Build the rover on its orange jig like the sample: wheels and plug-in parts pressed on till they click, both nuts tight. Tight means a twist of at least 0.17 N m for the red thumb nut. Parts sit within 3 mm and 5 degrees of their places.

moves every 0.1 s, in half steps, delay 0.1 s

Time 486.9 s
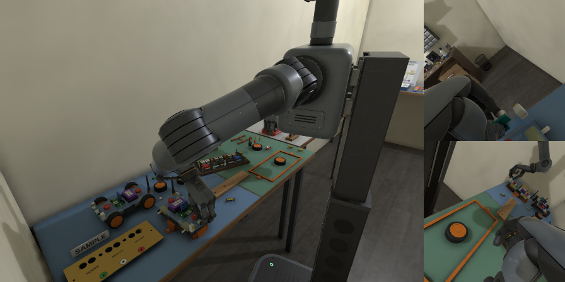C525 R581625543500600500440500420031t517514609i527579610m506544575r487540567e664559518 L489637396504600497429505570011t517466622i525438625m506439624r486457557e489542350

L500488500t500501500i500498500m500498500
L500474500t500506501i500495500m500495500r500501502
L500470500t500507501m500495500r500501505
L503474499t500505501i500498499r500501505
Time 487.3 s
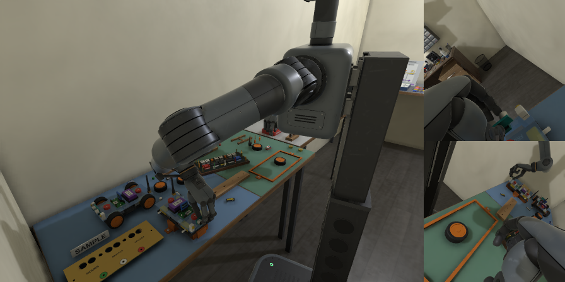C525 R580625543500600500440500420031t517514609i527579610m506544575r487540567e664559518 L489634396504600497429505570017t517469622i525435625m506435624r487458557e490541350

L500484500t500502501m500500501r500501506
Lm500501500r500501505
Lr500501504
hold
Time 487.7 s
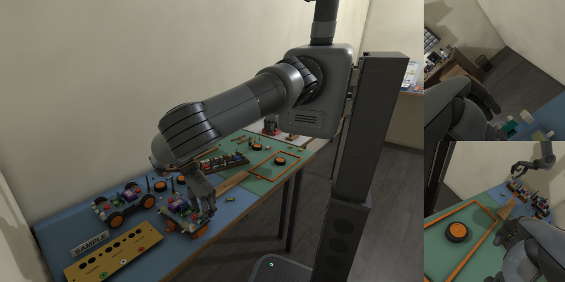C525 R581625543500600500440500420031t517514609i527579610m506544575r487540567e664559518 L489630396504600497429505570024t517474623i525433624m506433625r487460564e490539349

hold
Rt500498503i500503505m500500504
Rt500492510i501512512m500505522
Rt500482513i502521513m500524541
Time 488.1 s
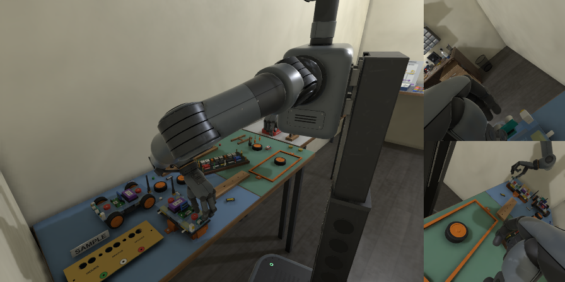C525 R581625543500600500440500420034t517512611i527582614m506544578r487540567e664559518 L489630396504600497429505570024t517474624i525433624m506433624r487460566e490539349

Rt500479509i502518507m500555542
Rt500483503i501513501m500555525
Rm500535506
Rt500496499m500515499
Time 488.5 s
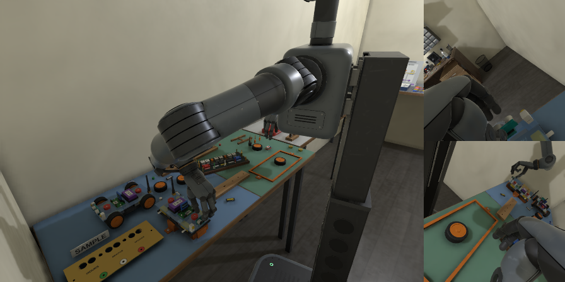C525 R581625543500600500440500420095t517490623i529605623m506598625r487540567e664559518 L489630396504600497429505570024t517474624i525433624m506433624r487460566e490539349

hold
Rm500503500
R499502494499496497500t500511502i499490502m500492501
R500506486495492492500m500487501
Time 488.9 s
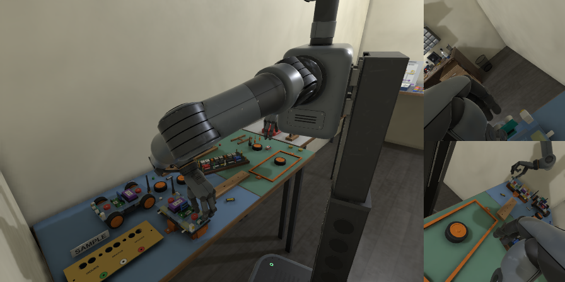C525 R581625543500600500441500420096t517487622i529606623m506606624r487540567e664559518 L489630396504600497429505570024t517474624i525433624m506433624r487460566e490539349

R500508474493486489500m500489500
R499512464491480485500t500501501i500496500m500496500
R500516458488476481500t500499500i500496500m500498500
R500518455488474478500m500499500
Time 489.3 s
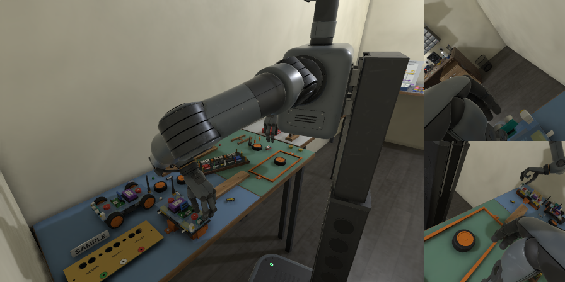C525 R581628536510599495451501413081t517497625i528595625m506594625r487540567e661559522 L489630396504600497429505570024t517474624i525433624m506433624r487460566e490539349

R498518454489474479500
R498518454490474478500t500502500
R501520453491474476500t500504500
R501524453493474477500t501500500i500501500
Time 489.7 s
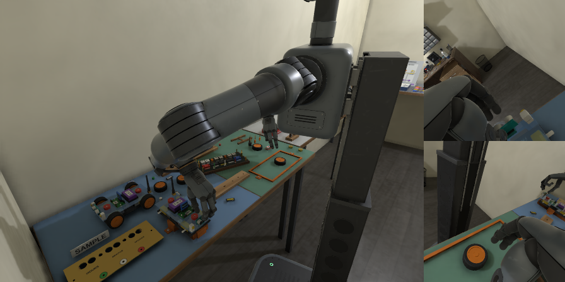C525 R581632526529595491469500405080t517497624i528593625m506593625r487540567e654560530 L489630396504600497429505570024t517474624i525433624m506433624r487460566e490539349

R499526452495476478500t500510501i500495500m500494499r500500499
R498528454497476479500t500500499i500499500m500500499r500500501
R500530462497480482500t500508501i500497501m500496500r500500499
R500532474498486487500t500497499i500502499m500503500r500500501
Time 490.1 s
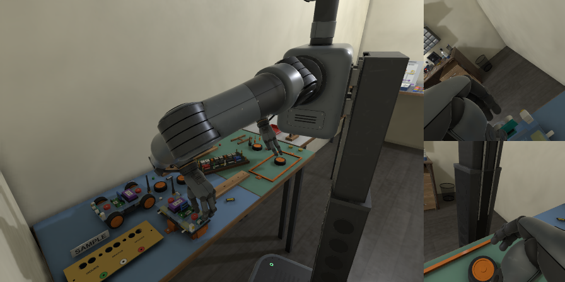C525 R582638516546589494487501401072t517502624i528591625m506591624r487540567e644566535 L489630396504600497429505570024t517474624i525433624m506433624r487460566e490539349

R500524486499492494500i500502499
R500512493m500503500
Ri500501500
hold
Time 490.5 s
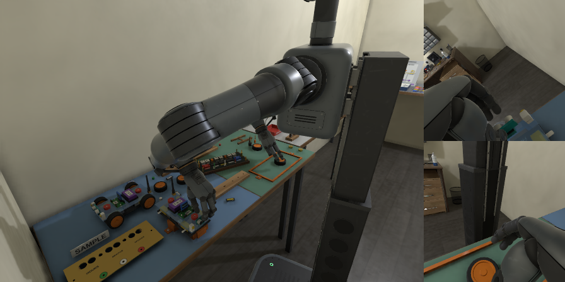C525 R582642514550587496492500400076t517500624i528593624m506593624r487540567e639571535 L489631396504600497429505570024t517474624i525433624m506433624r487460566e490539349

Rr500500499
R506506501
R517516503501502498500
R520524503
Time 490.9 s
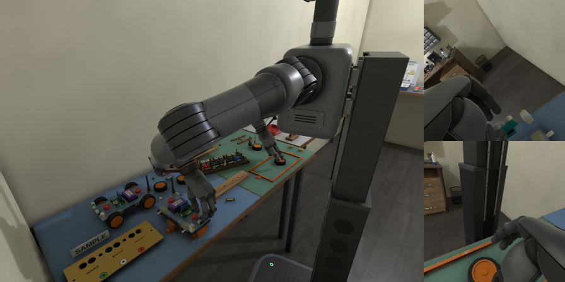C525 R583643514550587496491500400076t517500623i528593625m506593624r487540567e639571535 L489631396504600497429505570024t517474624i525433624m506433624r487460566e490539349

R513528501
R504528500
R500526500
R498518499
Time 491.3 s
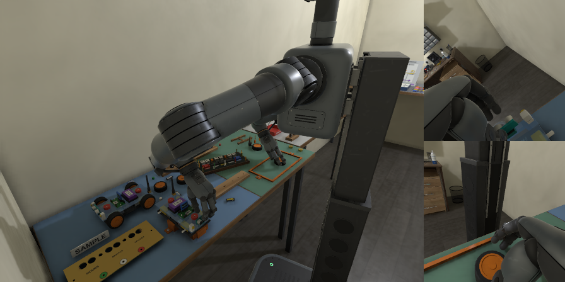C525 R586649514550586496491501400076t517500623i528593625m506593624r487540566e640571533 L489630396504600497429505570024t517474624i525433624m506433624r487460566e490539349

hold
hold
hold
Rt500506500i499494500m500494500
Rt500512500i499488500m500489500
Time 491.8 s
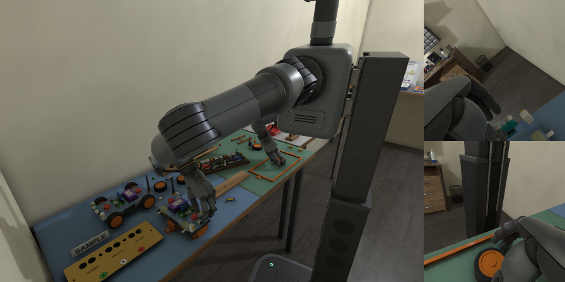C525 R586650514550586496491501400076t517501623i528593625m506593624r487540566e639572533 L489630396504600497429505570024t517474624i525433624m506433624r487460566e490539349

Rt500513500i499488500m500488500
Rt500505500i500498500m500498500
Rt501522497i499490499m500490498r500500498
Rt504543489i498479497m500480495r500500497
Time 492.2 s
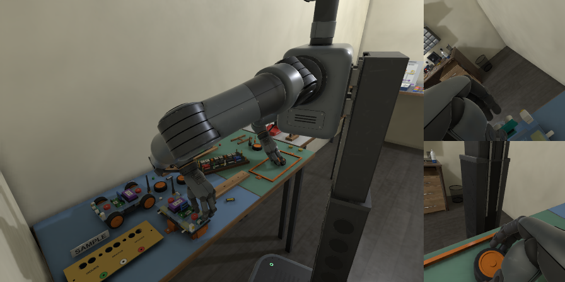C525 R586650514550586496491501400056t517511624i527583625m506584625r487540566e639572533 L489631396504600497429505570024t517474624i525433624m506433624r487460566e490539349

Rt506552480i498471494m500473491r500500497
Rt506551481m500473492r500500497
Ri498471494m500472492r500500497
Rt505545485i498474495m500475493r500500497
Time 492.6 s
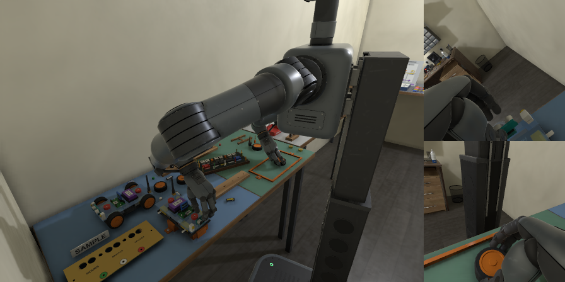C525 R586650514550586496491501400051t516514624i527582625m506583624r487540562e639572533 L489631396504600497429505570024t517474624i525433624m506433624r487460566e490539349

Rt505538489i498478496m500479495r500500497
R500502500t504531493i499483498m500483497
Rt503524496i499487499m500487498r500501497
R498490499t502516498i499490499m500490499
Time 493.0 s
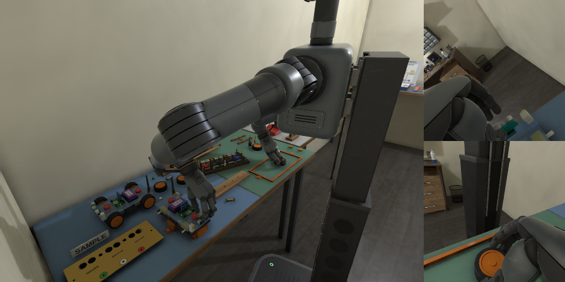C525 R586650514550586496491501400052t517514624i527582625m506583624r487540559e639572533 L489631396504600497429505570024t517474624i525433624m506433624r487460566e490539349

R496470500501498503500t501508499i499494499m500494499r500501497
R480456495501494510500t501508499r500501499
R456456484500490519500t502514499i499492500m500492499r500501500
R436462474499486528500t502526496i499487499m500487498r500501502 L501500498
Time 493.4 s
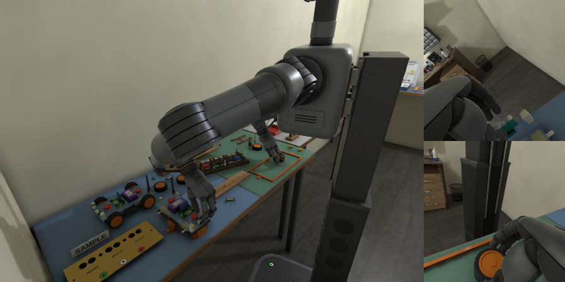C525 R582644513546589498494501400054t517511624i527581624m506582624r487542556e640571534 L489630396504600497429505570024t517474624i525433624m506433624r487460566e490539349

R427470469500482531500t504541489i498480497m500480495
R426476463500482531500t505547485i498476495m500477493
R424480460497482531500t505545486i498477495r500500499
R424482455496484533500t504541488i498478496m500479494
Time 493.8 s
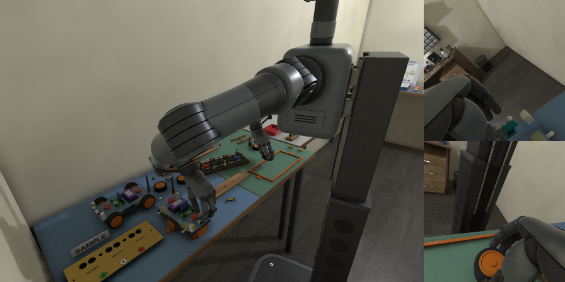C525 R566638506525597502506501400051t517513624i527581625m506581625r486543558e635573535 L489631396504600497429505570024t517474624i525433624m506433624r487460566e490539349

R425484451494484532500t503535491i499482497m500482495e464532487
R426486449494482532500t503528494i499485498m500486497
R426488445494482532500t503520497i499489499m500490498
R428490438493482531500t502515498i499492499m500492498
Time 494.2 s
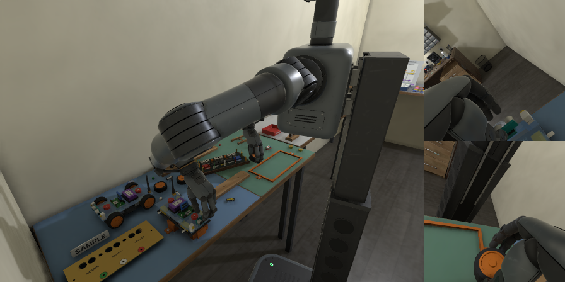C525 R549635496501600500520500402052t516512624i527581625m506581625r486543557e627580533 L489630396504600497429505570024t517474624i525433624m506433624r487460566e490539349

R430490435493482531500t502512499i500494499m500494499
R431490433490484531500t501513499
R433492430488484530500t501520497i499490499m500491498e459528475
R438492426488482530500t502532494i499485498m500485497r500500501e460528470
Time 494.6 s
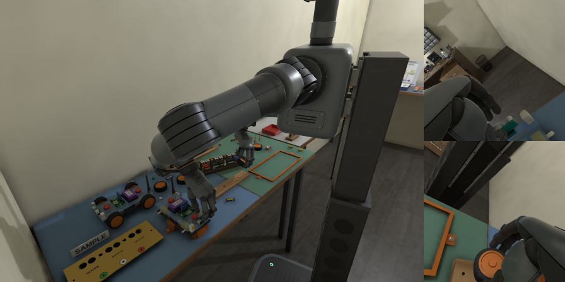C525 R532633481479598493532500405053t517511624i527581624m506581625r486543557e617585530 L489631396504600497429505570024t517474624i525433624m506433624r487460566e490539349

R441494425488482530500t504543488i498478496m500479494
R444494423486484529500t504543487
R448496421485484528500t505541488i498479496r500500499
R451496420485482528500t505538490i498480497m500481495
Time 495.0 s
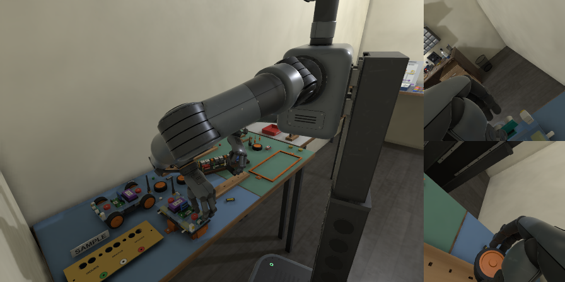C525 R519632465461590480544500410051t516513623i527581624m506581625r486543558e607591524 L489631396504600497429505570024t517474624i525433624m506433624r487460566e490539349

R455498420485482528500t504533493i499483498m500483496e467518465
R460498421482482529500t503526495i499486498m500487497e472518461
R464500418480482528500t502519497i499490499m500490498
R468502419481484526500t502514499i499492500m500492499
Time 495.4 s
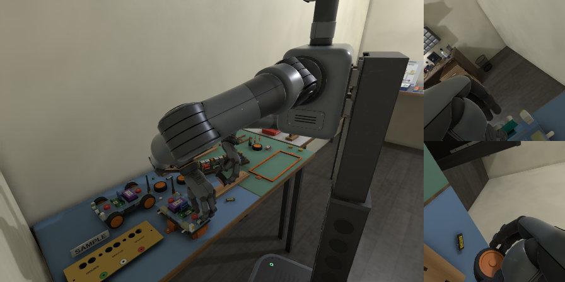C525 R509631447447577464556500417052t517512624i527581625m506582625r486542556e600594516 L489631396504600497429505570024t517474624i525433624m506433624r487460566e490539349

R473502419480484525500t502513499i500493500m500493499
R478504422481482523500t502518498i499491499m500491498
R483508426481482523500t502527495i499487498m500488497
R489512439481486519500t503538491i499481497m500482496
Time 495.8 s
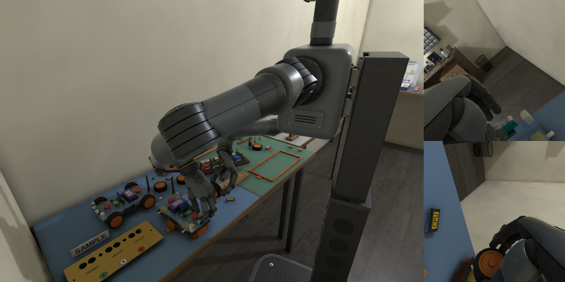C525 R502631429440560447566500425053t517511624i527581625m506581625r486542556e593596509 L489631396504600497429505570024t517474624i525433624m506433624r487460566e490539349

R493516458487490513500t503540489i498480496m500481495
R496514476493494507500e488500493
R499508490t504537491i499481497m500482496e493498500
Rt504533492i499483497m500484496
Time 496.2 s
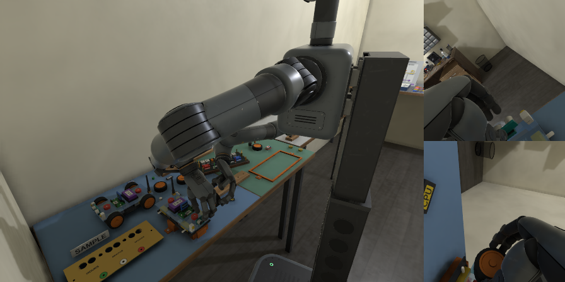C525 R501634420439550438571500430052t516513624i527580625m506581625r486542556e589597504 L489631396504600497429505570024t517474624i525433624m506433624r487460566e490539349

Rt503528495i499486498m500486497
Rt503522497i499489499m500489498
Rt502518498i499491499m500491498
R500502500t502515499i500493500m500493499
R497516501497500501500t502517498i499492499m500492498e492496509
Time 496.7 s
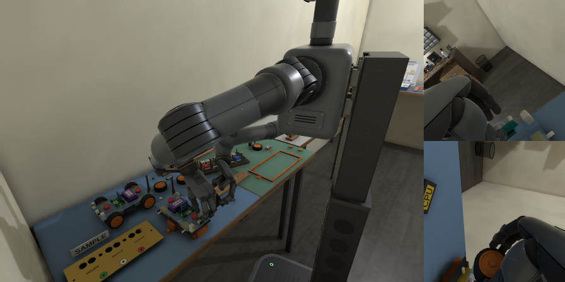C525 R501634420439550438571500430053t517512624i527581625m506581625r486542556e589597505 L489631396504600497429505570024t517474624i525433624m506433624r487460566e490539349

R496532500495500504500t502525496i499488499m500489498e484492514
R493544503494500506500t503536492i499482497m500483496e486496503
R493548500494498506500t504540489i498480496m500481495
R489544495495498504500
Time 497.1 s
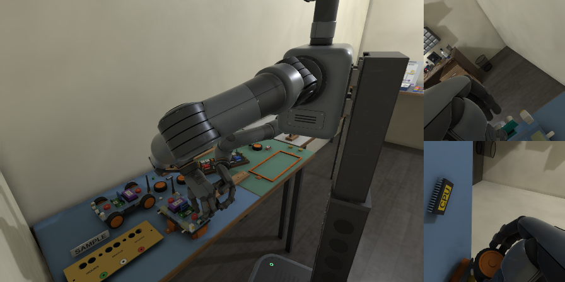C525 R500640420438547437571500430052t517512624i527581625m506581625r486542556e587596506 L489630396504600497429505570024t517474624i525433624m506433624r487460566e490539349

R487534490498500503500t504538490
R490520489499500502500t503535491i499482497m500482495
R493506493t503530494i499485498m500485497
R494498499t502524496i499488499m500488498
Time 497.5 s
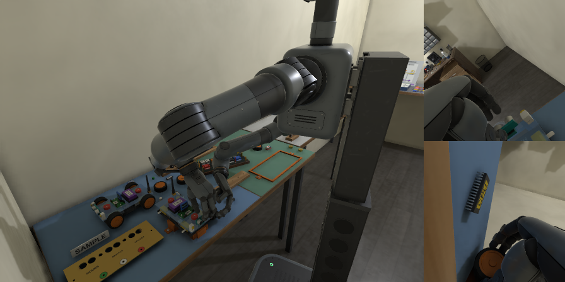C525 R497648419437544436572500430052t517513624i527581625m506581625r486542556e584596502 L489631396504600497429505570024t517474624i525433624m506433624r487460566e490539349

R494496499t502519497i499490499m500490498
R494496499t501516498i499491499m500491498
R494498499t501515498
R495500497t502522497i499488499m500489498
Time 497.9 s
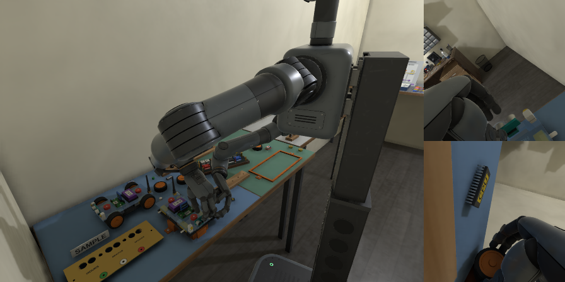C525 R496647418437544436572500430053t517512624i527581625m506582625r486542556e582596501 L489631396504600497429505570024t517474624i525433624m506433624r487460566e490539349

Rt503532493i499483497m500484496
R496502495t503538491i499480497m500481495
R496502495
R498500496t504536491i499482497
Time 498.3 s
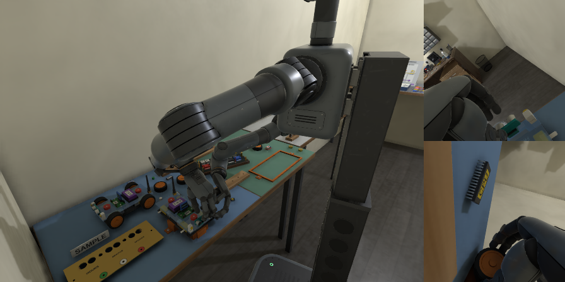C525 R495647418437544436572500430052t516513624i527580625m506581624r486542556e581596501 L489630396504600497429505570024t517474624i525433624m506433624r487460566e490539349

Rt504534492i499483497m500483496
Rt504531494i499484498m500484497
Rt503528495i499486498m500486497
Rt503524496i499488499m500488498
R497500493500504500500t503522497
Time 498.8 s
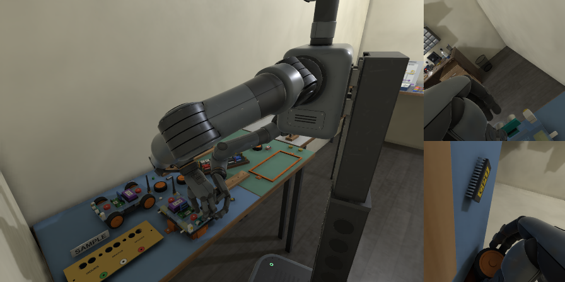C525 R495647417437544436571500430052t517513624i527581625m506581625r486542556e581596500 L489630396504600497429505570024t517474624i525433624m506433624r487460566e490539349

R494502487502506501500t502521497i499489499m500489498
R492504483506506506500t502523496i499487498m500488497
R489504484510504511500t502529495i499484498m500485497
R486506484515504514500t502534492i499482497m500482496
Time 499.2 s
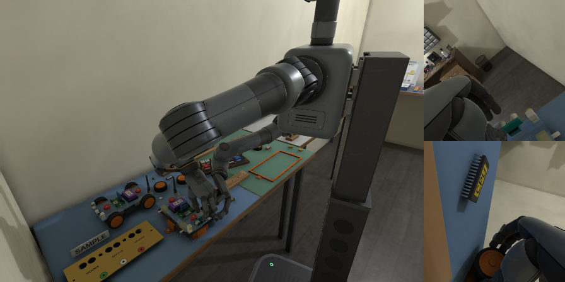C525 R495647416435544438569502428052t518513623i527581625m506582624r486542556e582596500 L489630396504600497429505570024t517474624i525433624m506433624r487460566e490539349

R484506483517502515500t503538490i499480496m500481495e488494509
R483504485506500506500t502538490i498480497e475490513
R481506486493500493500i499481497m500482496e471492501
R479506485485500486500t502537491i499482497e475494484
